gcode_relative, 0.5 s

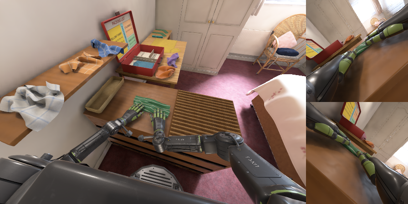R 447 72 651, 43 13 -89, 89 12 45, 29, tips 56 104 74, 27 143 97, 4 154 102, -17 145 98, -40 122 86. L 462 212 655, 40 -21 -89, -85 28 -45, 30, tips 56 -104 74, 26 -144 97, 4 -154 102, -17 -145 97, -40 -123 85. Base. Head 12 50. Camera 96 18 1316, 63 13 -77, 21 -98 0

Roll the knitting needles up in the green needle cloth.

T1 G91 G1 X12.6 Y-1.0 Z-6.5 A0.2 B-1.6 C0.0 S29.3
T2 G91 G1 X12.4 Y-1.0 Z-6.4 A-0.4 B-1.5 C0.0 S30.3
T2 M100 (little) 1.0 -0.1 -0.1
